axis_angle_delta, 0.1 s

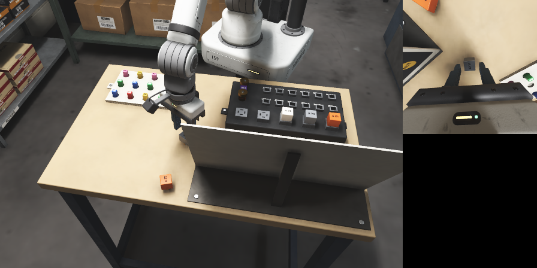R 568 95 57, 0 0 -100, -19 -98 0, 42. Base. Camera 1002 433 679, -54 -36 -76, -53 85 -2

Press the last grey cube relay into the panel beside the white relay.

position: -0.2 0.1 -1.4; gripper: 3.9
